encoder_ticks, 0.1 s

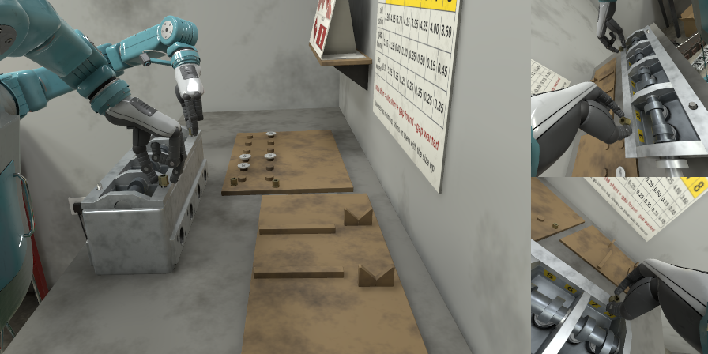R joints 144 18 -108 121 87 -81 113, 456 -52 151, 0 0 -100, 97 -23 0, 10, tips 16 30 125, 16 64 125, 7 45 64. L joints 111 62 -80 102 117 -75 -32, 496 234 152, 0 1 -100, -27 96 1, 10, tips 16 -30 124, 16 -65 125, 7 -44 63. Torso joints 204. Base. Camera 552 -779 430, 10 92 -38, 99 -12 -4
3686,2256,822,3424,3039,1122,3333,10,16,30,125,16,64,125,7,45,64,3312,2750,1133,3212,3374,1199,1681,10,16,-30,124,16,-65,125,7,-44,63,204,0,0,2048

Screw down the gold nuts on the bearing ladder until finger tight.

3647,2381,837,3479,2965,1274,3030,10,15,29,125,15,65,125,7,44,69,3355,2806,1098,3357,3180,1284,2089,10,16,-29,124,16,-65,125,7,-42,70,205,0,0,2048
